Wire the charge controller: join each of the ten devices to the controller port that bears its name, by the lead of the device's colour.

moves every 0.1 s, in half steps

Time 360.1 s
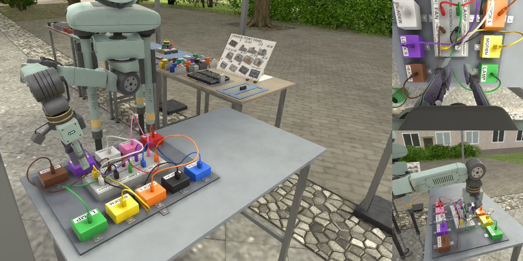C527 R419616425516598514567500426027e368573495

R492492493
R497496498
hold
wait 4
R500502500
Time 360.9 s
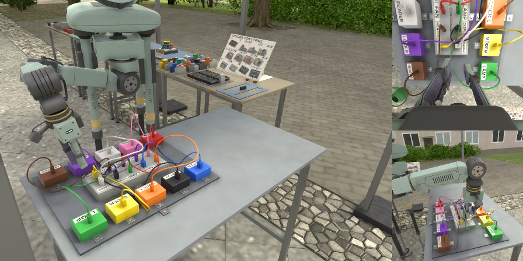C527 R419615425515598514567500426027e368573495

hold
R500502500
hold
hold
R502486501494500506540
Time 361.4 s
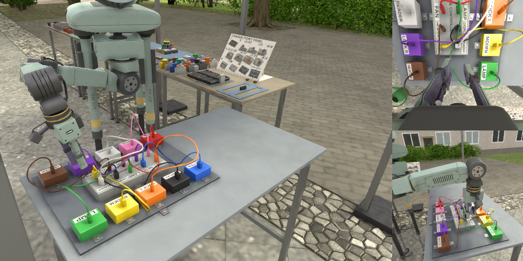C527 R419615425515598514567500426027e368573495

R500470504489500512540
R487448515481500521540
R467436525478500526537
R445452540486500517500
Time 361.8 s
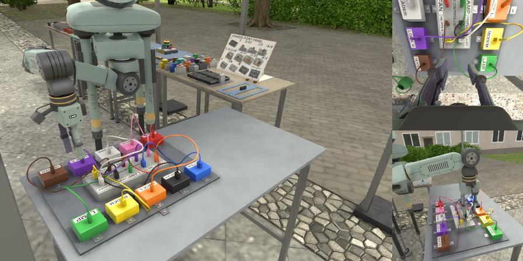C527 R415605428501600501567500426050e366563501

R431484548
R445510535
R473520519504500498500
R492516507
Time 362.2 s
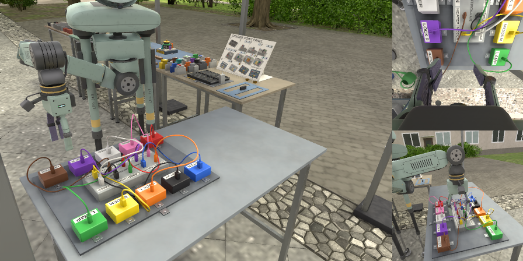C527 R405605435500600499567500426070e358562510

hold
hold
hold
hold
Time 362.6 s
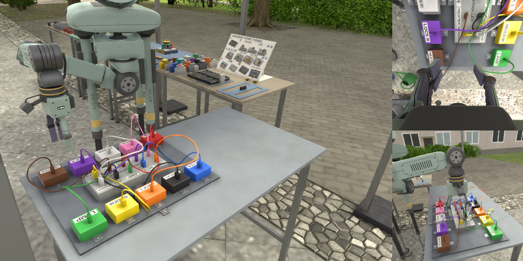C527 R404606435500600500567500426070e358563510

hold
hold
hold
hold
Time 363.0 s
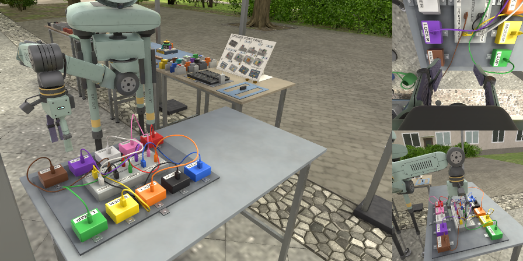C527 R404606435500600500567500426070e358563510

hold
hold
hold
hold
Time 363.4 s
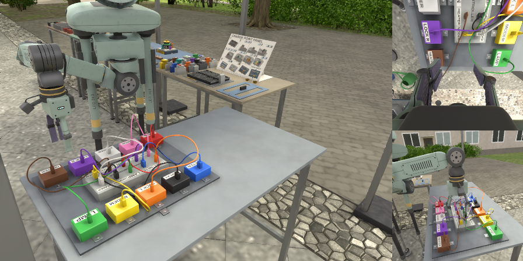C527 R404606435500600500567500426070e358563510

done
